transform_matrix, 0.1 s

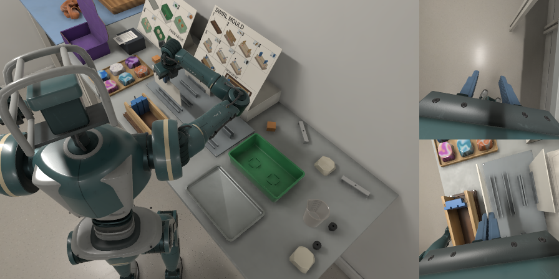R 519 -210 199, 30 18 -94, 52 -85 1, 2. L 391 364 146, 32 13 -94, 37 -93 0, 45. Base. Camera -482 -266 1087, 60 -8 -80, -12 -99 1
right matrix: 0.799 0.520 0.300 0.519 0.489 -0.854 0.178 -0.210 0.349 0.005 -0.937 0.199; gripper: 0.002
left matrix: 0.874 0.369 0.317 0.391 0.345 -0.930 0.131 0.364 0.343 -0.005 -0.939 0.146; gripper: 0.045
base: 0.000 0.000 0.000

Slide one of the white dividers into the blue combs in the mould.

right matrix: 0.806 0.520 0.283 0.477 0.491 -0.854 0.171 -0.178 0.331 0.001 -0.944 0.214; gripper: 0.000
